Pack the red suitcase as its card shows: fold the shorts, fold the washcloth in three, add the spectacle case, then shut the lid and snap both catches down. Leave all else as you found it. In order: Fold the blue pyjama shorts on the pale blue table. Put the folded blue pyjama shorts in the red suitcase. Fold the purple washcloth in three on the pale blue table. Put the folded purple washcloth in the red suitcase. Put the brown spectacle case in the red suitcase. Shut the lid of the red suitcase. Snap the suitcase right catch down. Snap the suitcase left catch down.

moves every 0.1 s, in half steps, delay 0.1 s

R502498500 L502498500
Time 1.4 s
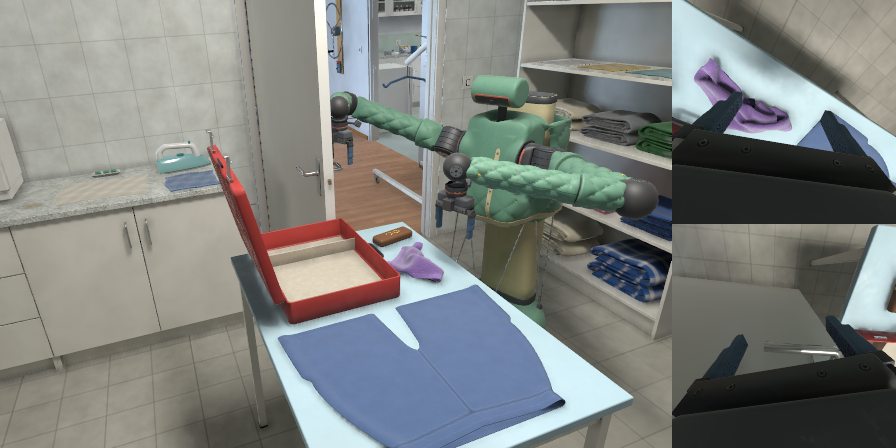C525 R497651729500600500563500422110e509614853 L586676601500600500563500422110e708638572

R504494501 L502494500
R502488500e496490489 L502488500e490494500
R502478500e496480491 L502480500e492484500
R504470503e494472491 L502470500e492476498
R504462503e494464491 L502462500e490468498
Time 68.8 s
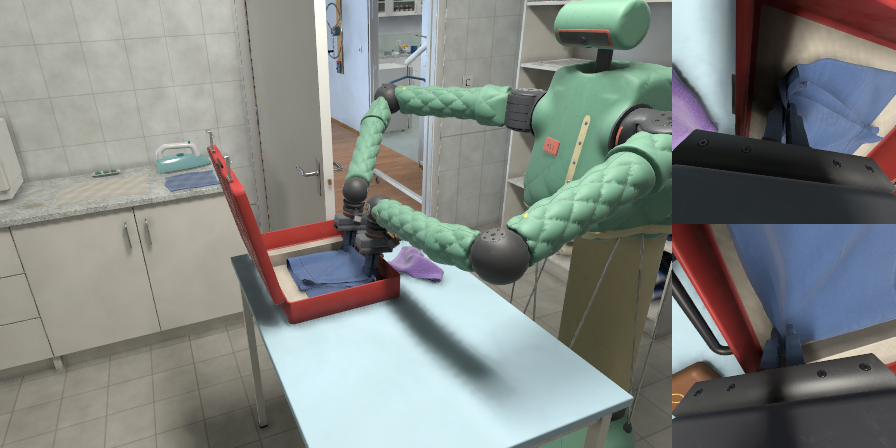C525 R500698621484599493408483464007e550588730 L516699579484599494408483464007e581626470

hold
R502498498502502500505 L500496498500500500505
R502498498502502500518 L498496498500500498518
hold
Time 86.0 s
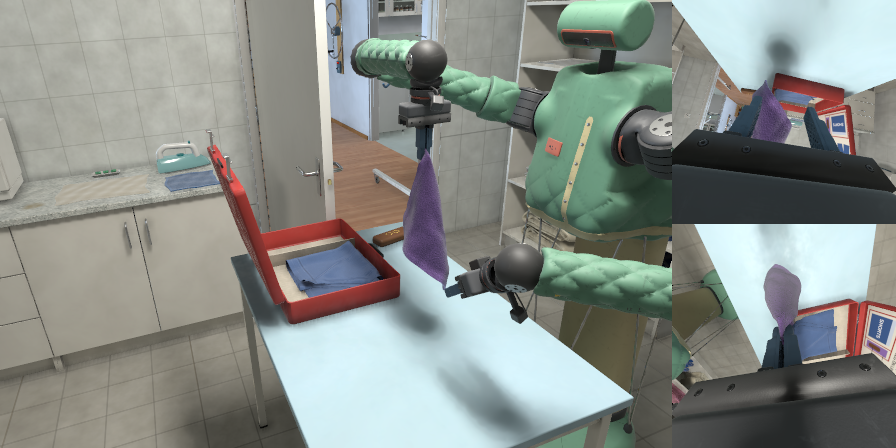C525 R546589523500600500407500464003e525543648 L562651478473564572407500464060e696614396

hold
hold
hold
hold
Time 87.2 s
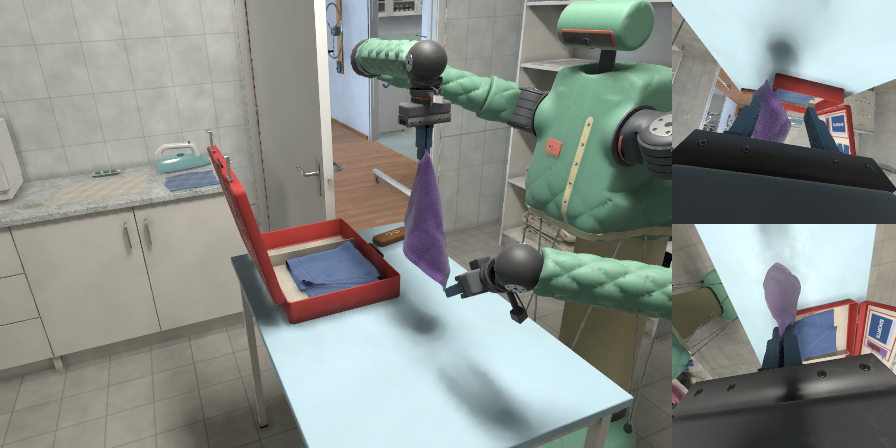C525 R546589523500600500407500464003e525543648 L562651478473564572407500464060e696614396

hold
hold
hold
hold
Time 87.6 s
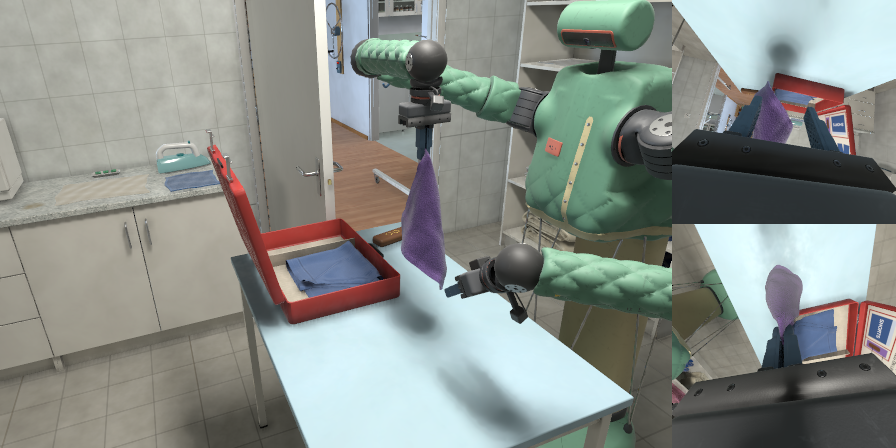C525 R546589523500600500407500464003e525543648 L562651478473564572407500464060e696614396

hold
hold
hold
hold
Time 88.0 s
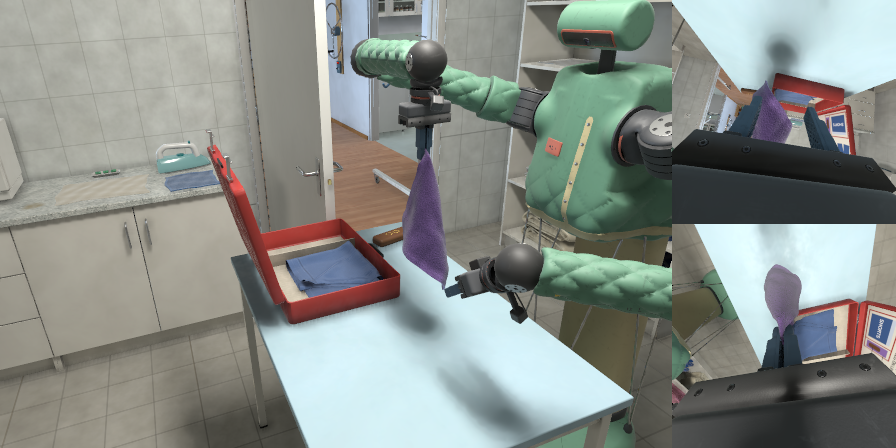C525 R546589523500600500407500464003e525543648 L562651478473564572407500464060e696614396

hold
hold
hold
hold
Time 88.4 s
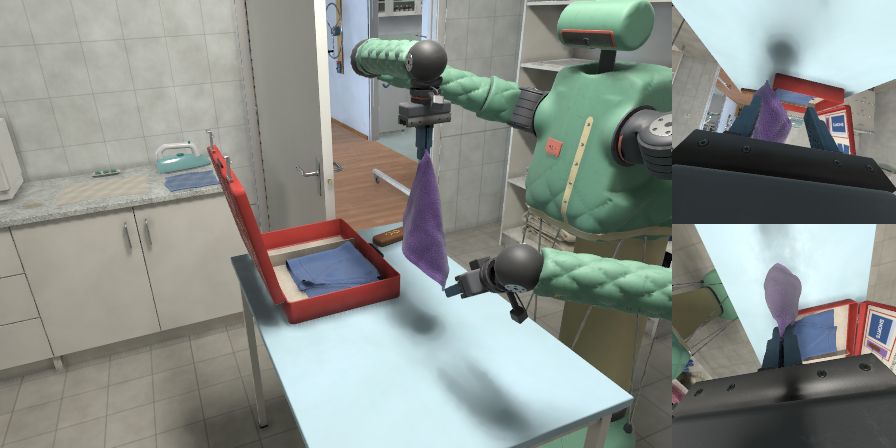C525 R546589523500600500407500464003e525543648 L562651478473564572407500464060e696614396

hold
hold
hold
hold
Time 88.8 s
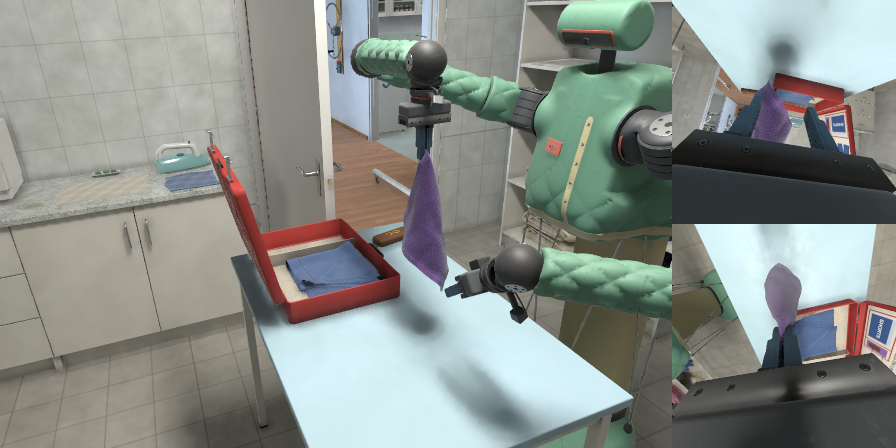C525 R546589523500600500407500464003e525543648 L562651478473564572407500464060e696614396

hold
hold
hold
hold
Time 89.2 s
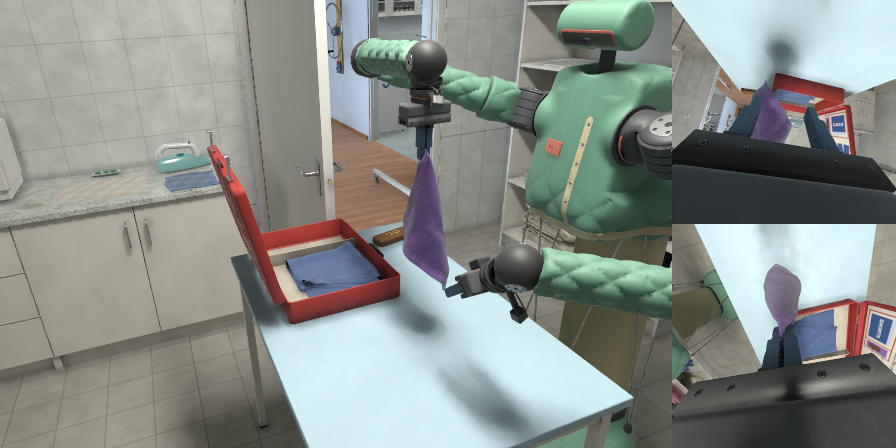C525 R546589523500600500407500464003e525543648 L562651478473564572407500464060e696614396

hold
hold
hold
hold
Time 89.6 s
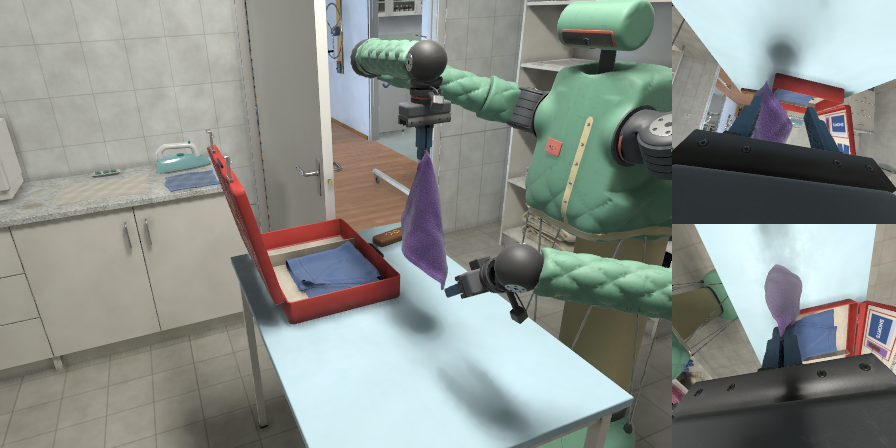C525 R546589523500600500407500464003e525543648 L562651478473564572407500464060e696614396

hold
hold
hold
hold
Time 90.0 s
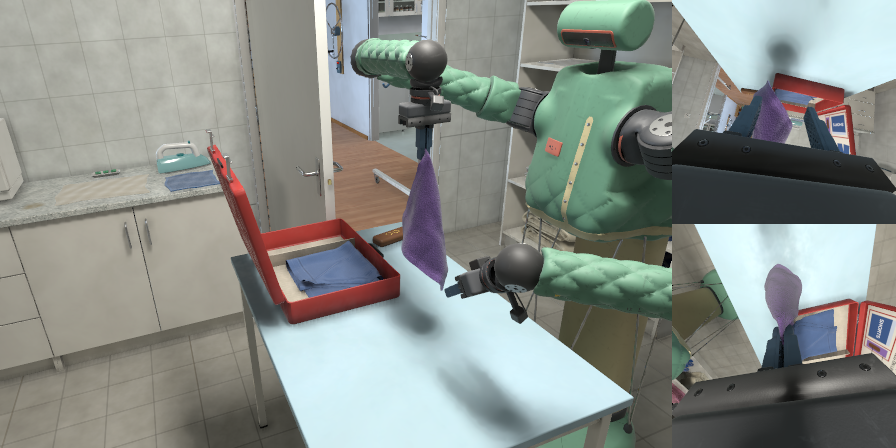C525 R546589523500600500407500464003e525543648 L562651478473564572407500464060e696614396

hold
hold
hold
R503498505500502500500 L502496502502500500500
R503498505500508500500 L501496504
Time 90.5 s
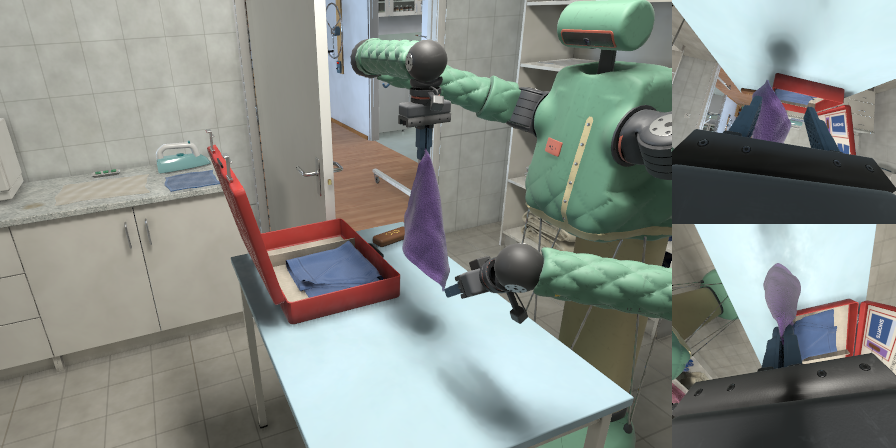C525 R546589523500600500407500464003e525543648 L562651478473564572407500464060e696614396

R501496504500514500500 L503496505504500503500
R501496504498520500500 L503494507505500503497
R502496502498524500500 L503494507507500504500
R502498502500528500500 L502494509507500504500
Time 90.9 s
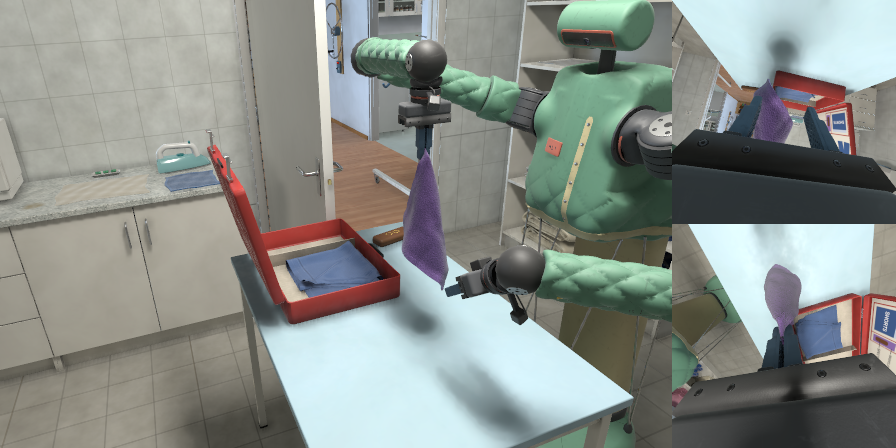C525 R546589524500600500403500474003e526542649 L562651479472562574407500464060e697615396

R502498502500530500500 L502494509508500502497
R503498505500532500500 L502492509508500502497
R503496505500532500500 L502492509509500504500
R501496504500532500500 L504492509509500504500
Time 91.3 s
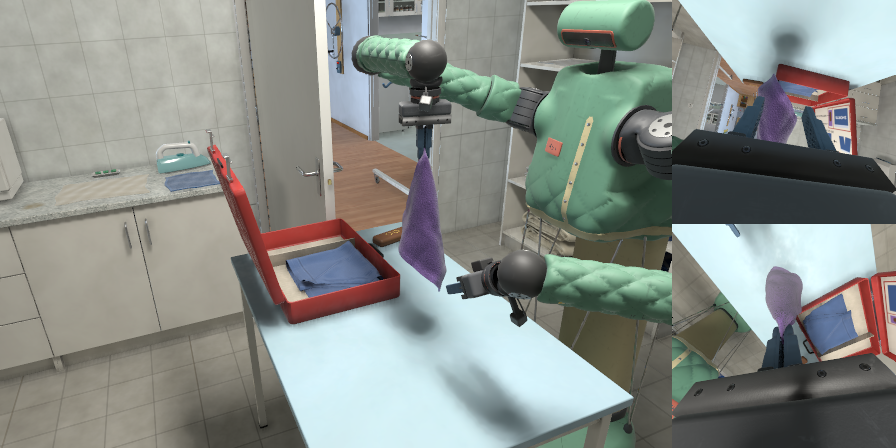C525 R546589524500600500400500492003e526540649 L562650480471557577407500464054e698616396

R502496502500532500500 L504494509507500504500
R502496502500532500500e502492490 L502492509507500504496
R502498502500530500500 L502494509509500504500
R501498504500530500500 L502494509509500504500
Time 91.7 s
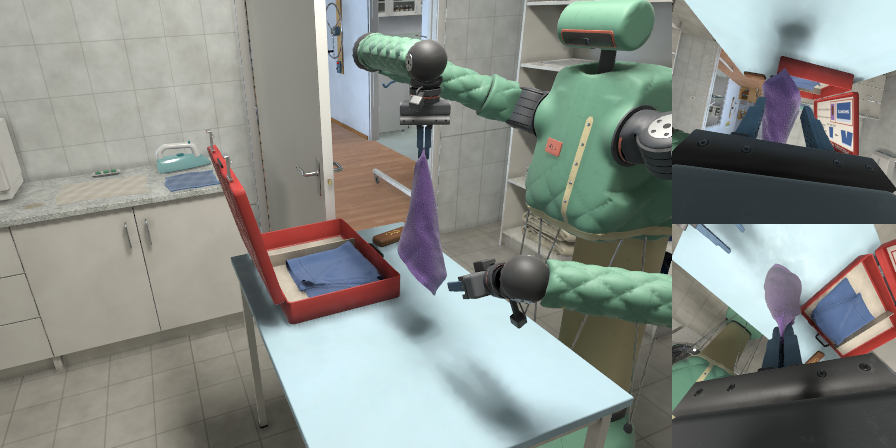C525 R547589524500600500402500519003e527537649 L563649481469551580407500464050e699617397

R501498504500532500500 L502494511509500504500
R501496504500532502500 L502492511507500504497
R502496502500532502500 L504494511507500504500
R504496503500532500500e504490491 L502492509509500504500
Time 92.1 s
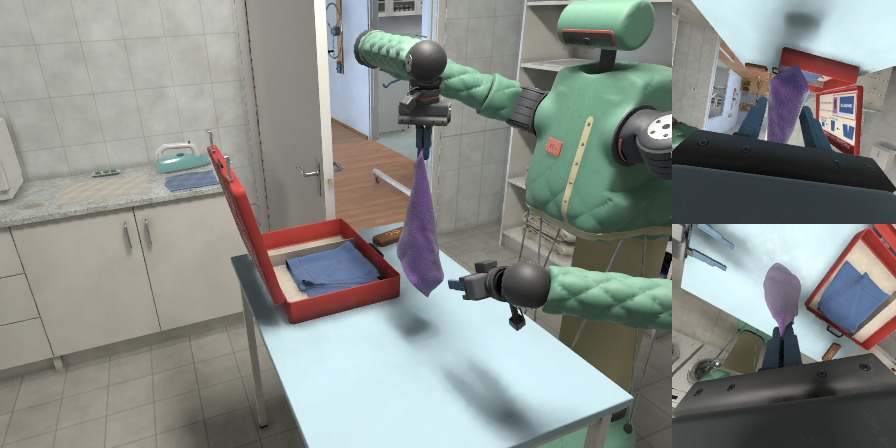C525 R546589524500600500409500541003e528535649 L563649483468544584407500464047e700619397

R504498503498532500500 L502492509509500504500
R501496504498530500500 L502494511507500504497
R499496504500530500500 L502492511507500504500
R501498504500532500500 L502492511509500504500e493510503
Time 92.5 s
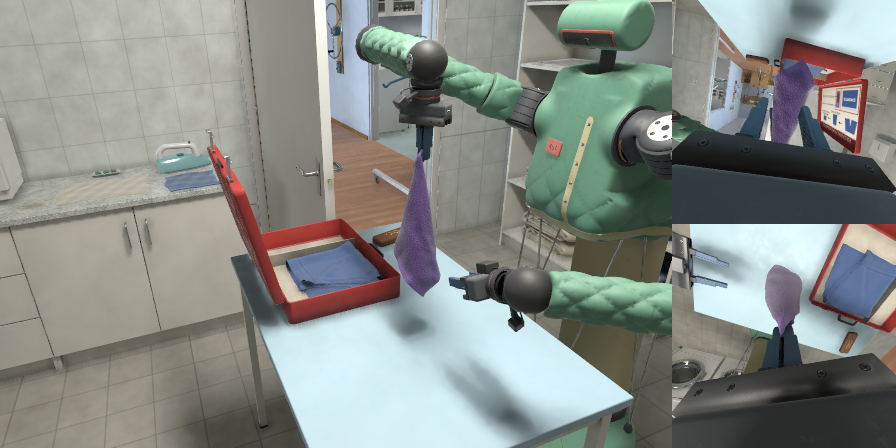C525 R547589524500600500419500559003e530532650 L563648484467539586407500464044e701620397

R502498502500532500500 L504494511510500502500
R502496502500532500500 L504494511508500502496
R502496502500530500500 L504494511507500504500
R501496504500530500500 L502492511507500504500
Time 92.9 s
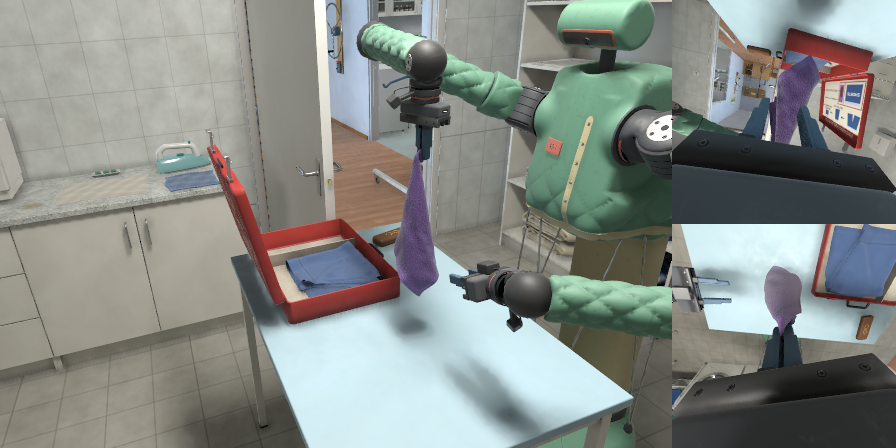C525 R546589524500600500437500578003e531530650 L563647486466532589407500464040e702621398

R503496505500532500500 L502494511507500504500
R503498505500532500500e504488489 L502494511507500504497
R502498502500532500500 L502492511509500504500
R502496502500530502500 L502492511509500504500
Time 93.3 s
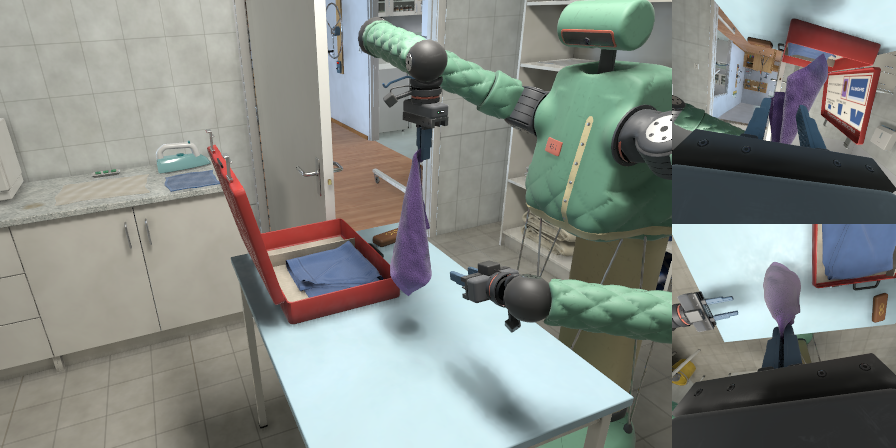C525 R547589524500600500457500590003e532527650 L563646488465526590407500464037e702624398

R502496502500530502500 L502494513508500502500
R501496504500530500500 L502492513507500504497
R501498504500532500500 L502494513507500504500
R501498504500532500500 L503494513507500504500
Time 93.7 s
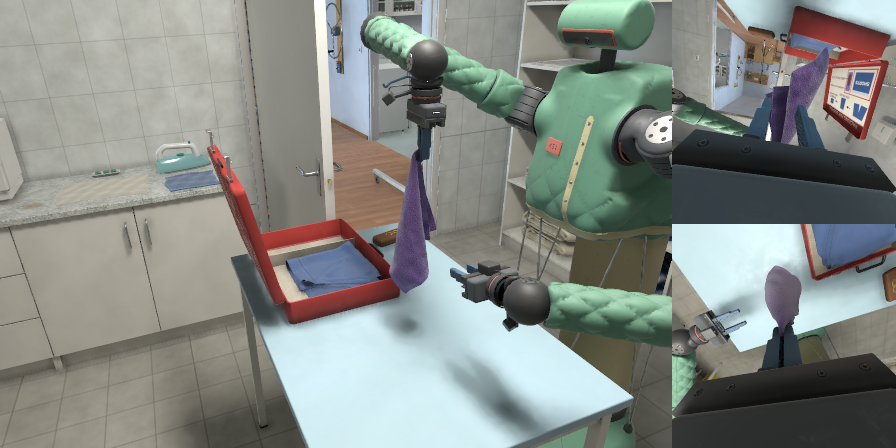C525 R546589524500600500478500598003e534524650 L564645490465519592407500464034e703626399

R502496502500532500500 L503492513509500504500
R502496502498530500500 L502494511509500504497e494532509
R504496503498528500500 L502494509508500502500e494536511
R501498504500524500500 L502494509506500501500e493536513
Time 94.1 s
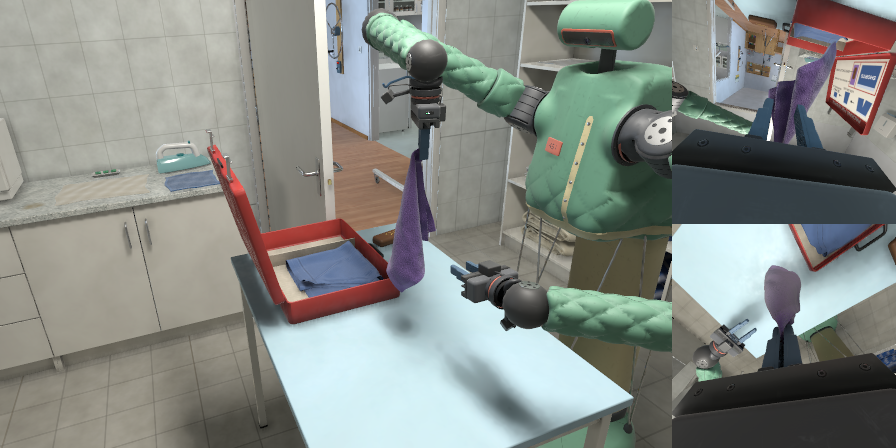C525 R546589524500600500501500600003e535521650 L564644492464512593407500464031e703630400

R501498504500516500500 L502494509504500503500e496532511
R502498502500510500500 Le494528511
R502496502500506500500 L501496504
hold
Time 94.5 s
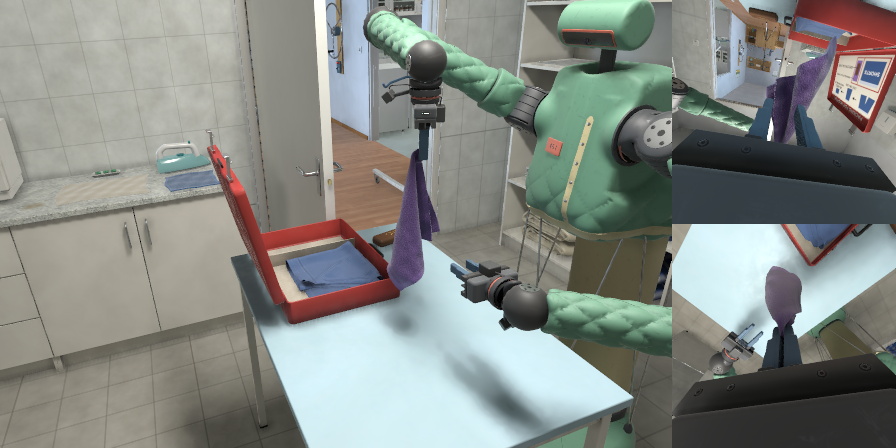C525 R546589524500600500514500599003e536520650 L564644493464509593407500464031e704635402

hold
hold
hold
L501498504
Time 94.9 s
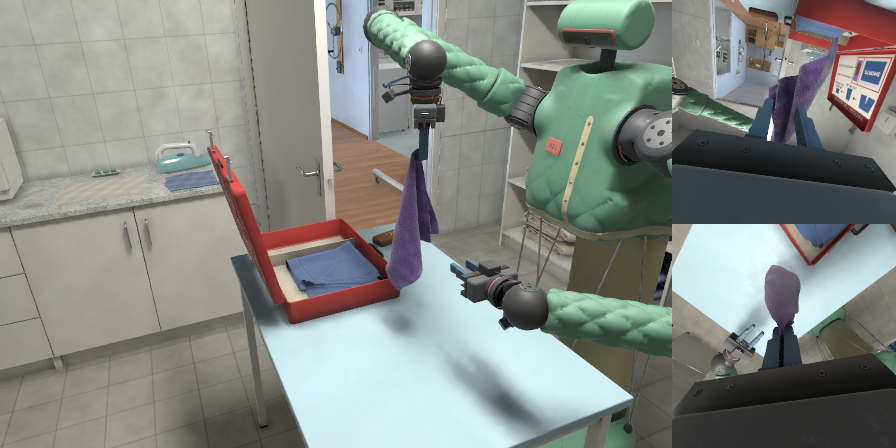C525 R546589524500600500515500599003e536520650 L564644493464509593407500464031e704635402

L499498504
L499498504
hold
hold
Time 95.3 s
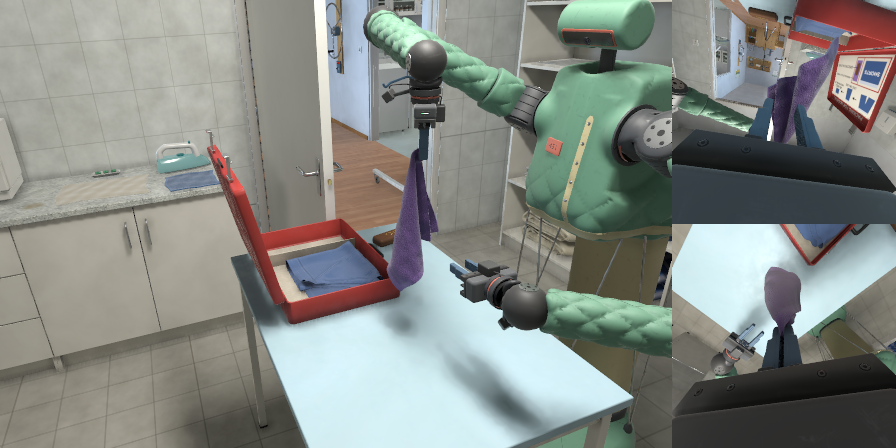C525 R546589524500600500515500599003e536520650 L564644493464509593407500464031e703636402

hold
hold
hold
hold
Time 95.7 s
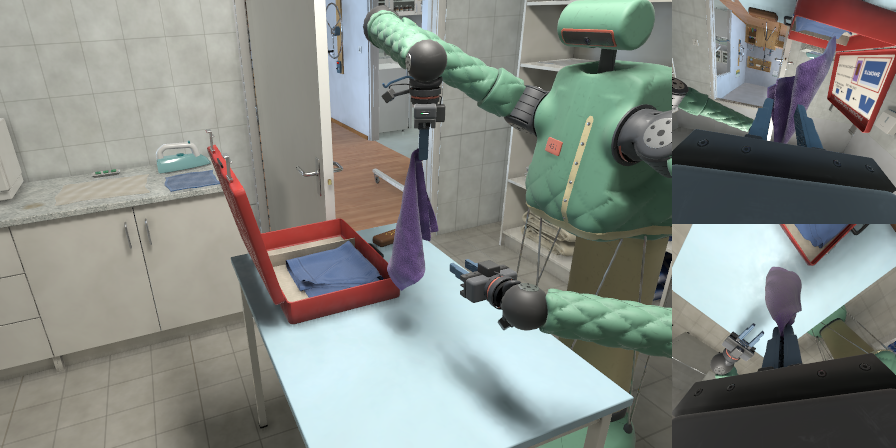C525 R546589524500600500515500599003e536520650 L564644493464509593407500464031e703636402

hold
hold
hold
hold
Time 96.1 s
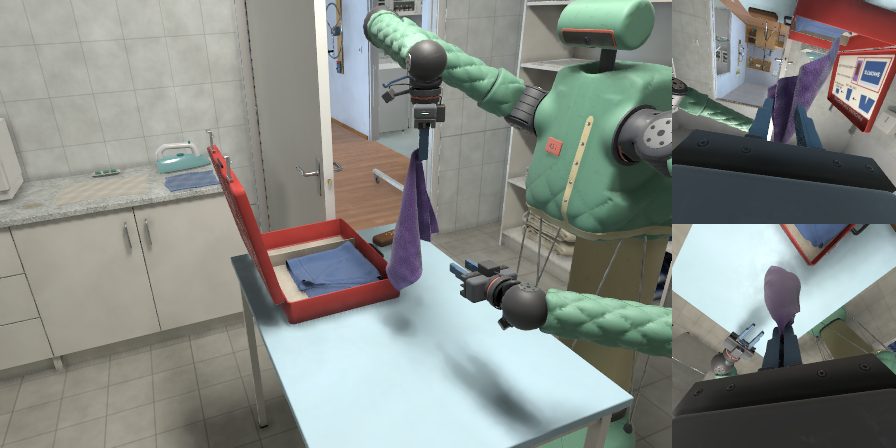C525 R546589524500600500515500599003e536520650 L564644493464509593407500464031e703636402

hold
hold
hold
L502494509502498500500
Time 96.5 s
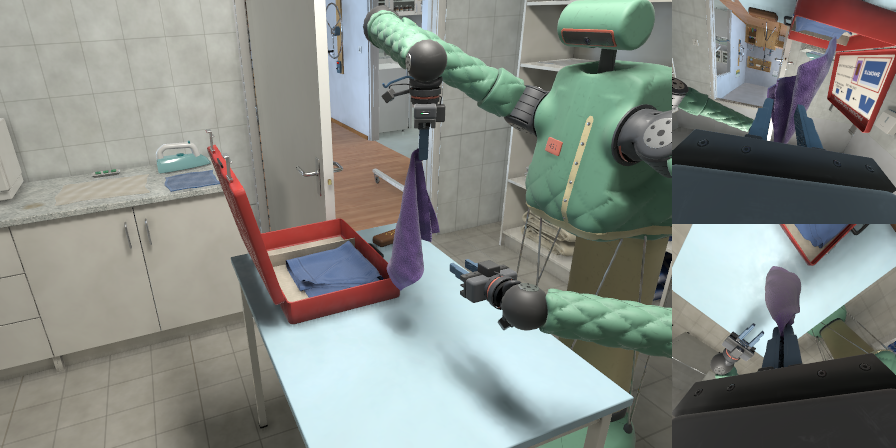C525 R546589524500600500515500599003e536520650 L564644493464509593407500464031e703636402

L505492515502496500497e496520507
L507488524500494500500e498520508
L510486533500492500500e502522509
L510484539502492500500
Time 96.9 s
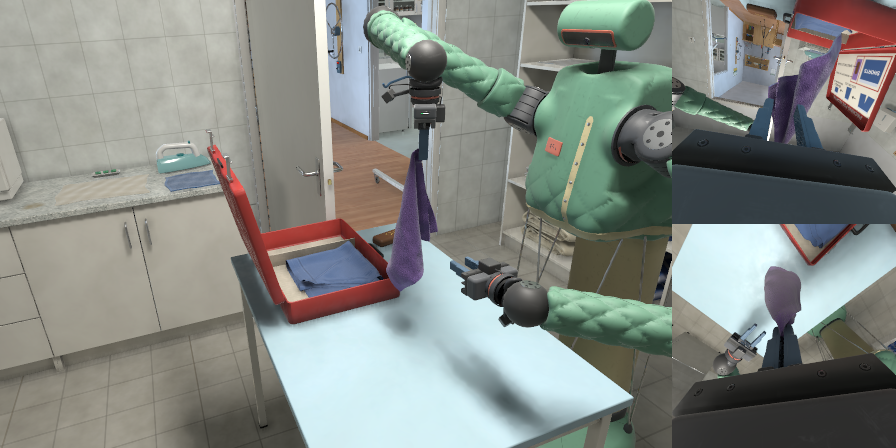C525 R546589524500600500515500599003e536520650 L564643495462508592408500462028e704637403

L510484543502490500497
L507482544502488502500
L505484544502488502500
L503486544502490500500
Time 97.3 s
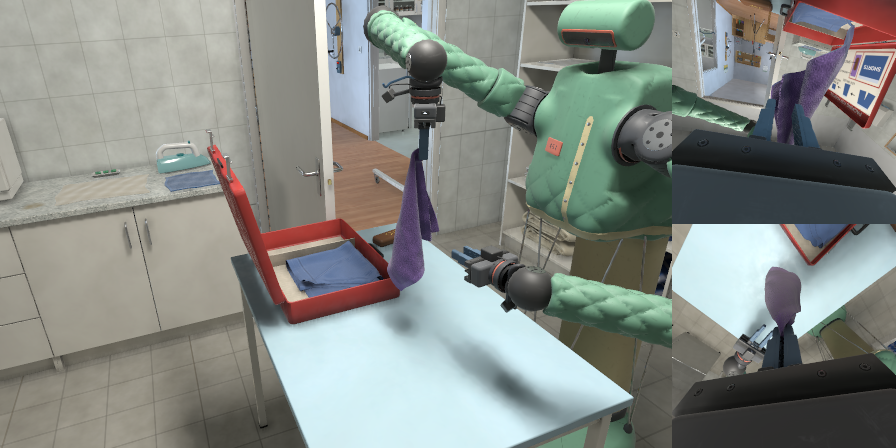C525 R546589524500600500515500599003e536520650 L566640503456507590410500456025e706639404

L501486545502490500500
L497486544502492500500e475506501
L497488544502496500497e467504501
L495488544
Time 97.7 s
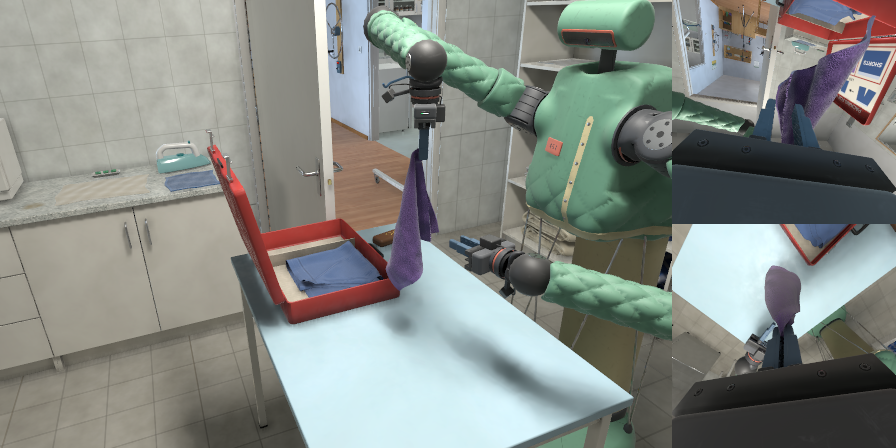C525 R546589524500600500515500599003e536520649 L566638512449505586414500449025e703639404

L493490544
L492490541
L492492537
L496494528
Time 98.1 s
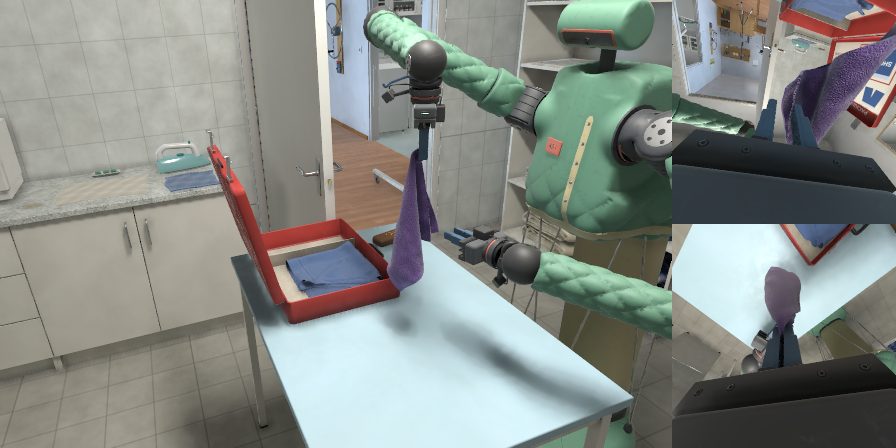C525 R546589524500600500515500599003e536520649 L564636521448504586414501448022e696639404

L498494518
L500496510
hold
hold
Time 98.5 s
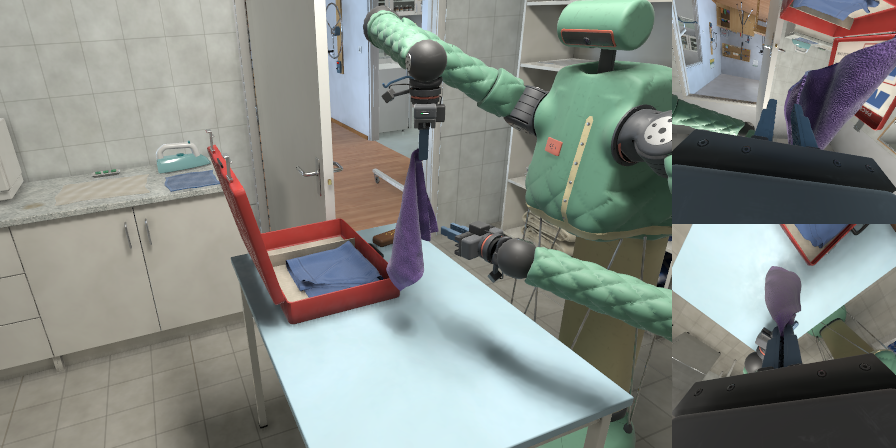C525 R546589524500600500515500599003e536520649 L563635525448505586414501448022e693639404

hold
L498498508
L493498513
L490498520
L489500524
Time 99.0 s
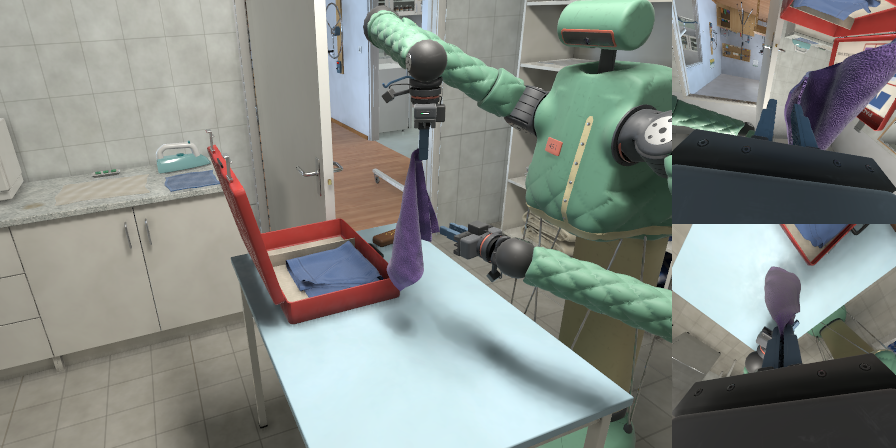C525 R546589524500600500515500599003e536520649 L562636526448504586414501448022e691640404

L487500526
L487498526e463500503
L487498526e463500503
L487498524e466504505
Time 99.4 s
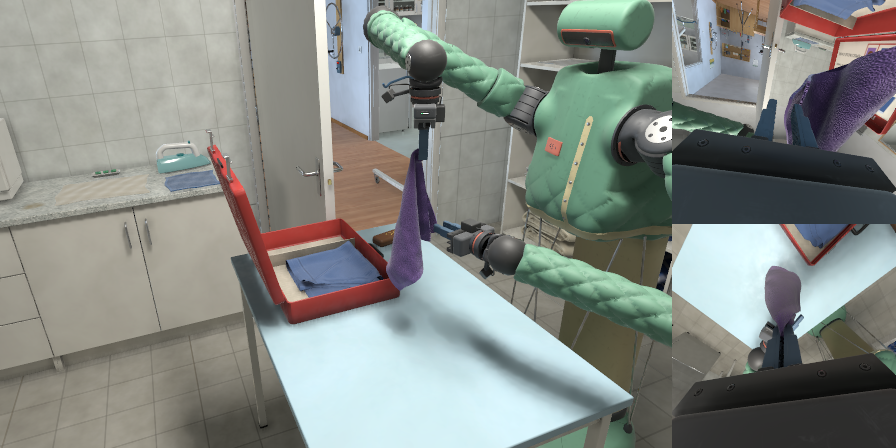C525 R546589524500600500515500599003e536520649 L559636531449504586414501448022e685640404

L490500520e472508508
L492500517e478508506
Le487508505
hold
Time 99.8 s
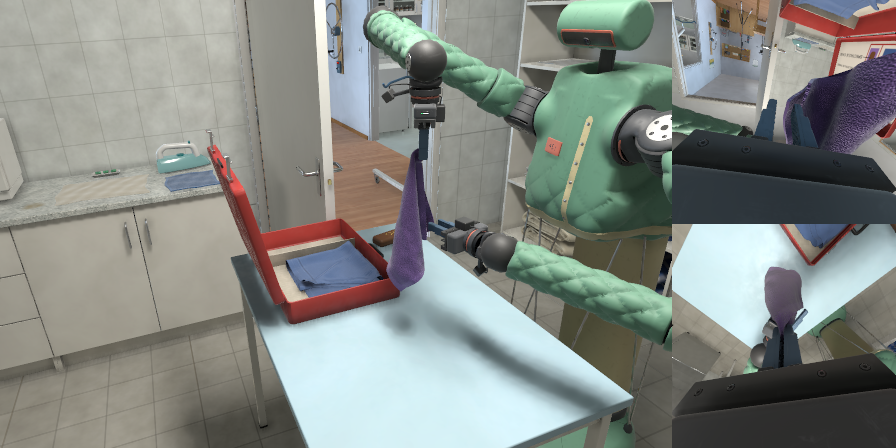C525 R546589524500600500515500599003e536520649 L556636535448504586414501448022e679639405

hold
hold
hold
L501496504498500500478
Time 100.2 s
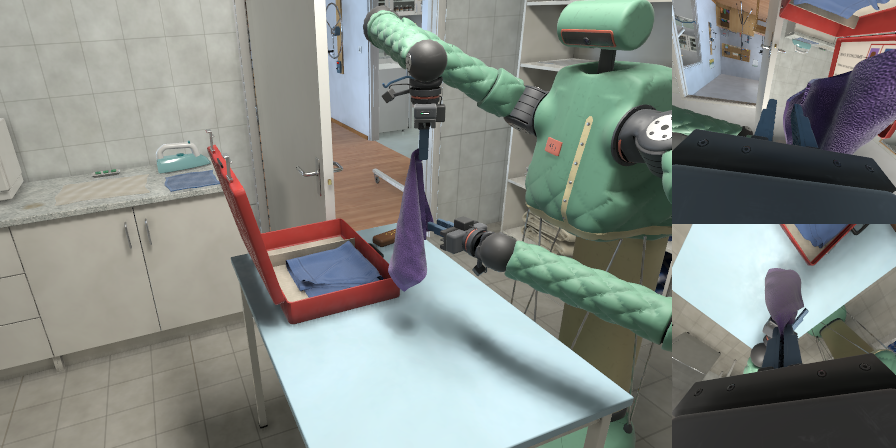C525 R546589524500600500515500599003e536520649 L556637535448505586414501448022e679639405

hold
hold
hold
hold
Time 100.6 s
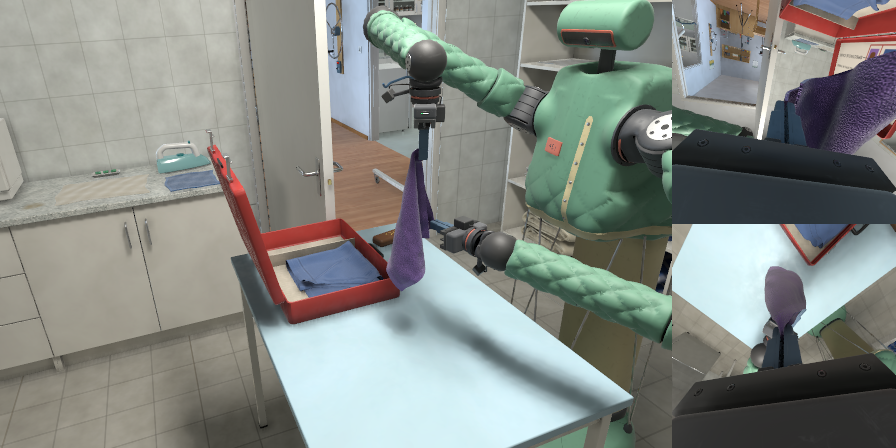C525 R546589524500600500515500599003e536520649 L556636535449505586414500448003e678638404

hold
hold
hold
hold
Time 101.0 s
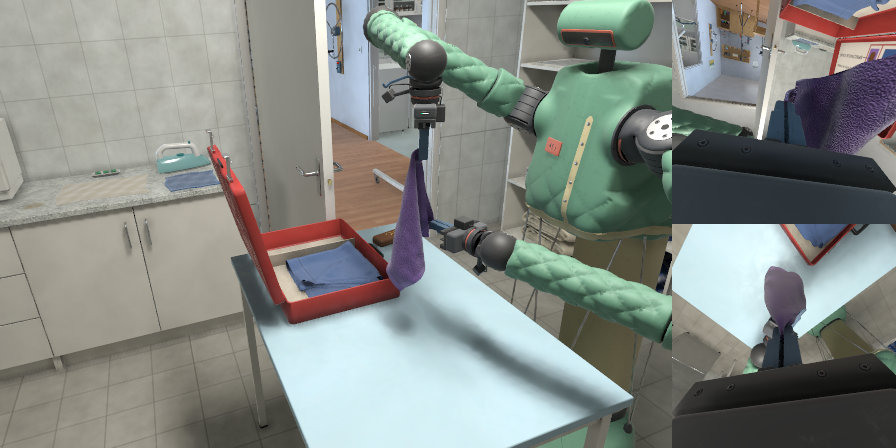C525 R546589524500600500515500599003e536520649 L556636535449505586414500448003e679638404

hold
hold
hold
hold
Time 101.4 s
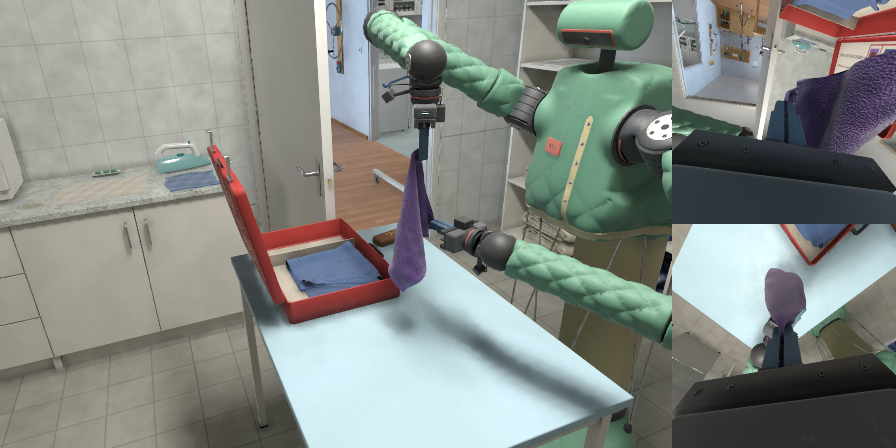C525 R546589524500600500515500599003e536520649 L556636535449505586414500448003e679638404

hold
hold
hold
hold
